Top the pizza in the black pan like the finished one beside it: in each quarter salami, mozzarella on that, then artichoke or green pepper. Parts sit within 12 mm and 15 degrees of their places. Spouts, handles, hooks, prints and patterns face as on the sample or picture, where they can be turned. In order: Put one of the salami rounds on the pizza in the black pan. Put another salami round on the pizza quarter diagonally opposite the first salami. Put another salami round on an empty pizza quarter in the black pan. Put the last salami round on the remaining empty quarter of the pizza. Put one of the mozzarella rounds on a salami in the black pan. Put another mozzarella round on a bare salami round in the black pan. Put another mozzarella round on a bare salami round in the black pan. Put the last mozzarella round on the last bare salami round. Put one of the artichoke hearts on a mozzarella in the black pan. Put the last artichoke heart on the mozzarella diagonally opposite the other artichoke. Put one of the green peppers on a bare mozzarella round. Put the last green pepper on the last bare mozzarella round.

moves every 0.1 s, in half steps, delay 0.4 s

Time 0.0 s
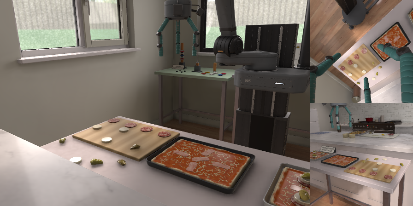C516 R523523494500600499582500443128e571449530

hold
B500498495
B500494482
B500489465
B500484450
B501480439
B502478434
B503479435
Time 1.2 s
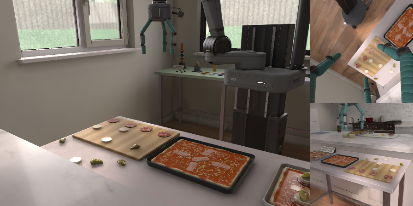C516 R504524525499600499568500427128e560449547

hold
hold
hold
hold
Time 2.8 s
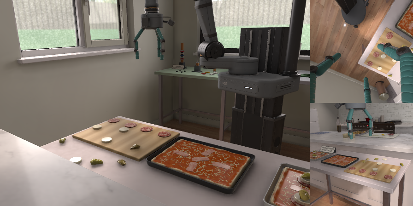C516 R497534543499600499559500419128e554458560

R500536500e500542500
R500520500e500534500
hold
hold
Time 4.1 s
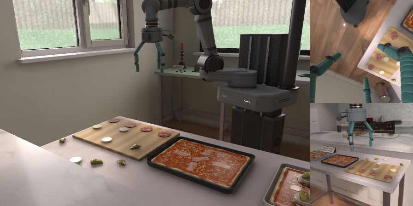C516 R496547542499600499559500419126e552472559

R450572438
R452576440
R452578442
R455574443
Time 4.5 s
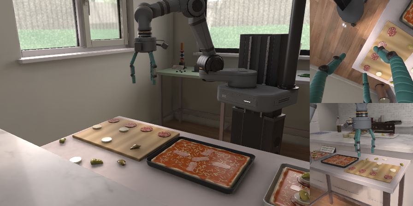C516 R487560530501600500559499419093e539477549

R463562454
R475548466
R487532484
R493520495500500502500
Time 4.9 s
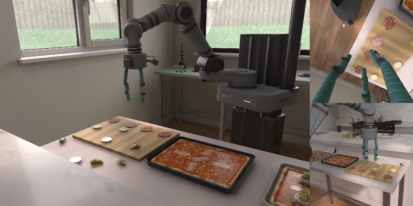C516 R478574519501600500558499419067e529484541

hold
hold
hold
R498512502
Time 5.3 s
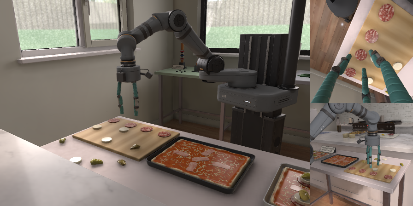C516 R472586511501600500558500419067e521491534

R496528503
R494544503
R494552503
R498546502
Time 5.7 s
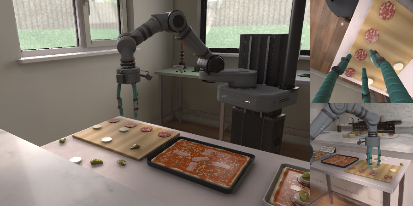C516 R472586511500600500558500419067e521491534

R500532500
R500520498
R500512500
R500506500
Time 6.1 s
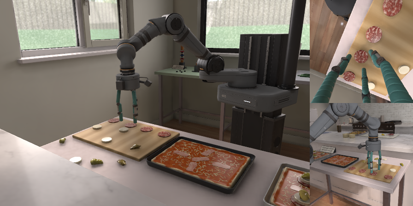C516 R471596512501600500558500419067e518496534

hold
hold
R500504500500500500490
R500504500500500500490
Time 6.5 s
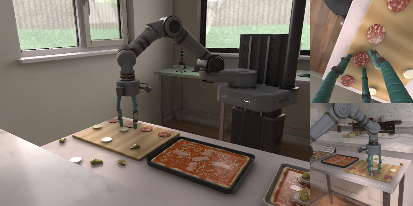C516 R471600512500600500558500419067e517496533

R500504500500500498483
hold
hold
R502504502502500500494
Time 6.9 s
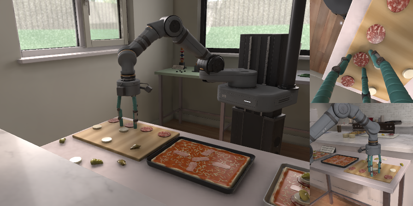C516 R471600512500600499558500419061e517496534

hold
hold
R502506502
hold
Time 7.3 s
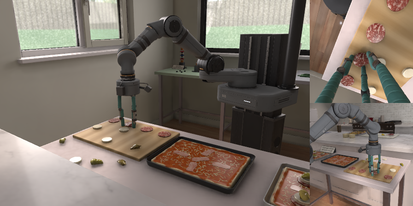C516 R471600512499600499558500419047e517496534

hold
R502488502502500498503
R504470499
R517450481
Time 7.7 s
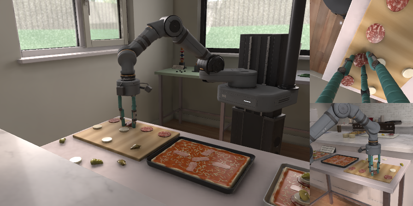C516 R471600512499600499558500419047e517496534

R536444463500500500497
R556458442
R570478428
R574490421
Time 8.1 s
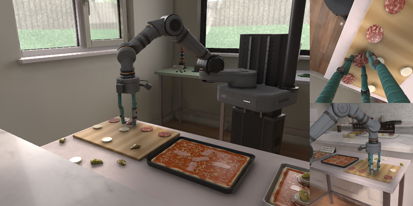C516 R472594510500600500558500419050e520493533

R574494419e540488462
R576498420
R575500423500500500500
R576502420
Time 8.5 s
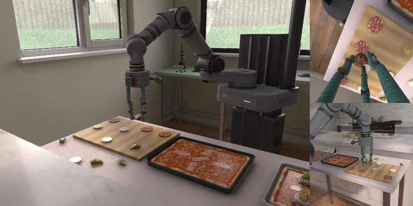C516 R484588498500600500558500419047e527488529

R576504420
R574508421
R574512421
R574514421
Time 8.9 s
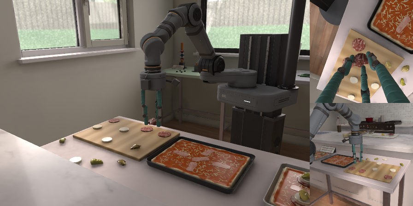C516 R501587481500600500558500419047e536486520

R573516423
R563514435
R548514452
R525514473
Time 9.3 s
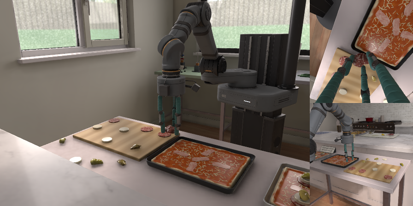C516 R517589464500600500558500419047e544486508

R510514488
R502510498
hold
hold
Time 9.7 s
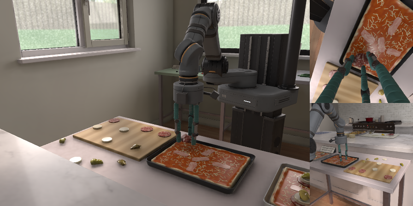C516 R530593451500600500558500419047e550488497

hold
R505506503
R507514507
R505518507
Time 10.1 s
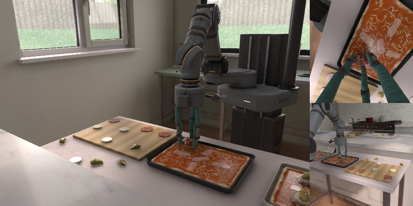C516 R530594450500600500558500419047e550489496

R501518504
R500514502
R500510500500500500518
hold
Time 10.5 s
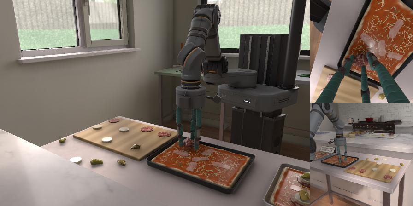C516 R531596451500600500558500419047e550489496

hold
R500500500
hold
hold
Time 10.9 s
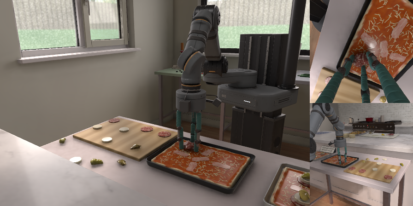C516 R531599451500600500558500419051e550490495

R500498500
R500484500
R498468502
R493446507
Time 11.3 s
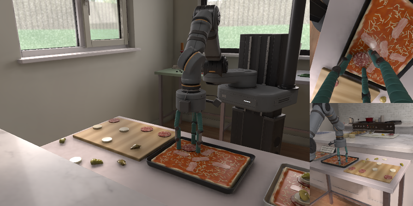C516 R531599451500600500558500419065e550490495

R481436518500500500503
R457450541
R436474559502500500500
R424488571
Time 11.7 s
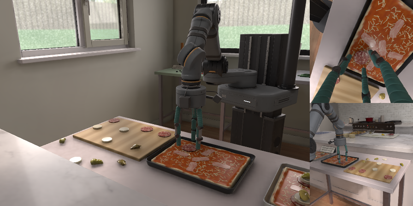C516 R531592452500600499558499419065e551487498

R422492572
R422492574
R424494571
R424496571
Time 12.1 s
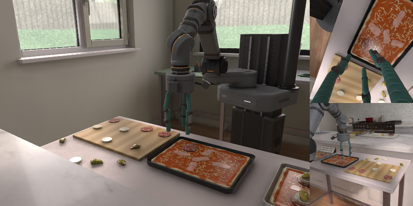C516 R519585463500600500558500419068e546484508

R424498571e460512544
R422500572
R422500572500500500500
R424502571
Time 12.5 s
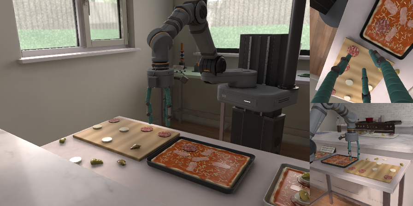C516 R502583479500600500558500419068e538484517

R424504571
R422506572
R422506572
R424510571
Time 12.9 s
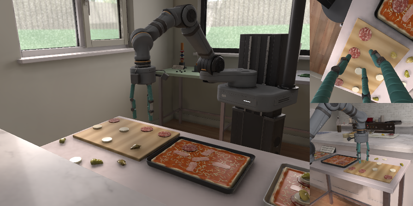C516 R487583493501600500559500419068e531486524

R424512571
R424512571
R425510567
R437510555
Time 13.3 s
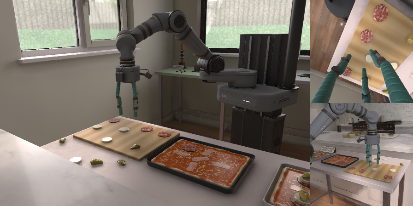C516 R468585510501600500559500419068e519493533

R453512542
R474512523
R489512508
R498508500
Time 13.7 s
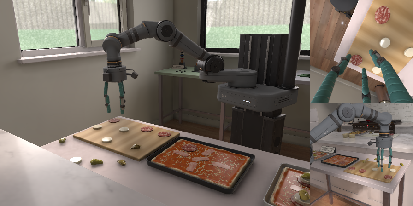C516 R453587525501600500559499419068e509504539

hold
hold
hold
R498516500
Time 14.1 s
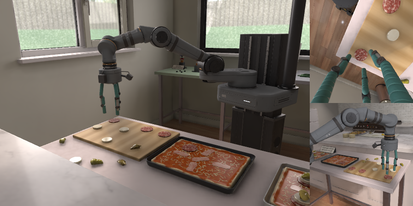C516 R450589528500600500559500419068e506507541

R498534502
R500544502
R502542500
R500530500
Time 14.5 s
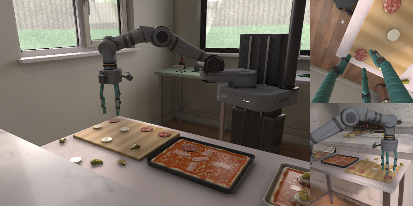C516 R449590528500600500559500419068e506507541

R500516500
R500506500
R500502500
hold
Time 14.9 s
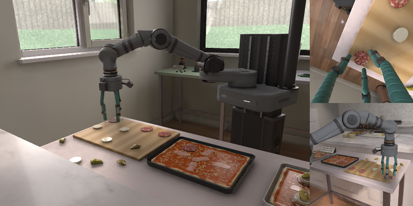C516 R449599528500600500558500419068e505510541

R500502500500500500490
R500502500500500500490
R500502500500500500490
R500502500500500498484
hold
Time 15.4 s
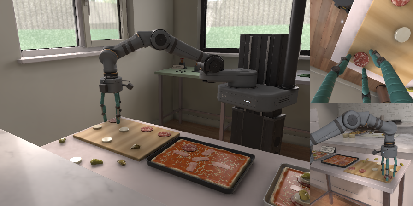C516 R449600528500600500558500419068e505510541

hold
hold
hold
hold
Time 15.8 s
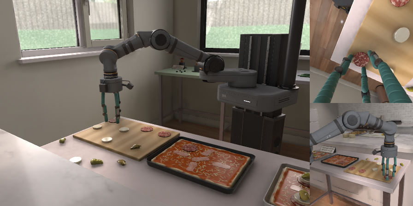C516 R449600528500600499559499419057e505510541

hold
hold
hold
R502488500
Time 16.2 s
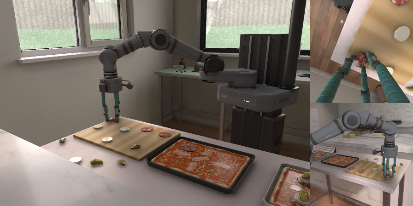C516 R449599528500600500558500419048e505510541

R504472497
R513452483
R530446464
R548460440
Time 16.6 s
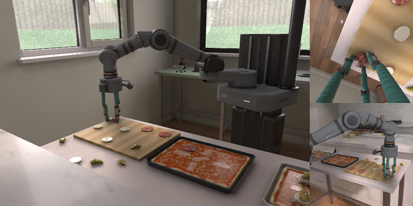C516 R449599528500600500558500419048e505510541

R561482425
R565492416502500500500e544466461
R566494418
R566494420
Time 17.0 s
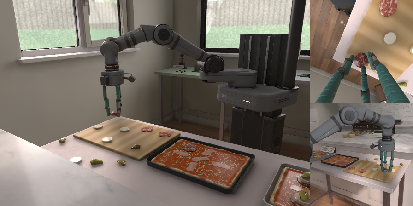C516 R455589521500600500558500419048e510502538

R568494418
R567496416
R566496418
R566498418
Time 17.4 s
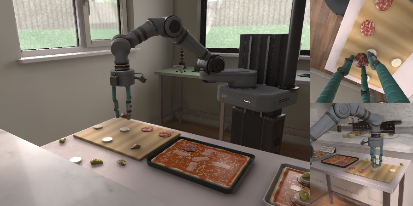C516 R470588503500600500558500419048e519495529

R566500418
R567500416
R565500416
R566502418
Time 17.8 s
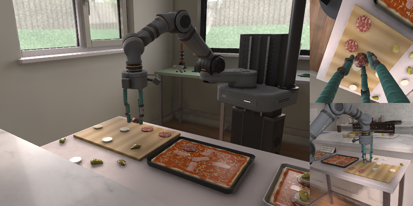C516 R482587487500600500558500419048e525492521

R566502420
R566502418
R565504416498500500500
R565506416
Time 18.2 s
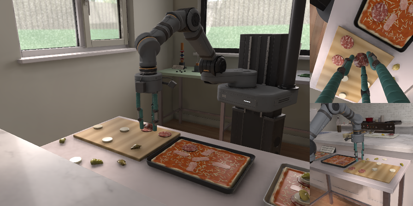C516 R499587467500600500558500419048e535491508

R566506418
R566506418
R566510418
R566510418e532532445
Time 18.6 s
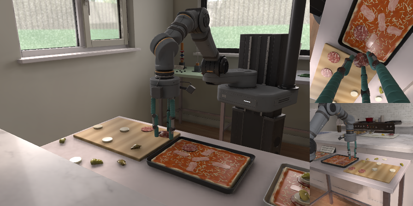C516 R513588449500600500558500419048e542493496

R564510419e534534443
R564510419
R564510421
R554508433
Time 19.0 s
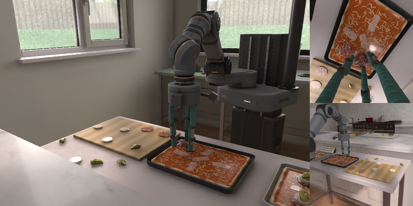C516 R526589434501600500558500419048e548496486

R537508450
R519512472
R508514488
R500508498
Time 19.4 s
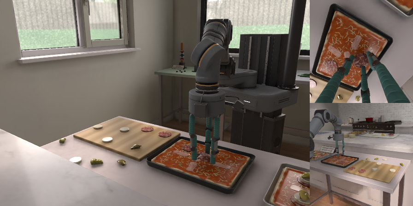C516 R542592415501600500558500419048e558505470

hold
hold
hold
R500508502
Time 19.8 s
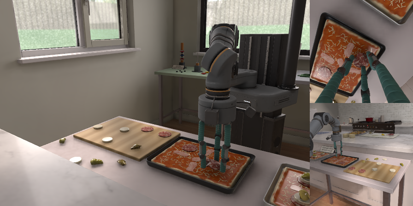C516 R544594411501600500558500419048e560508467

R499516504
R499520504
R500518502
R500514500500500502500
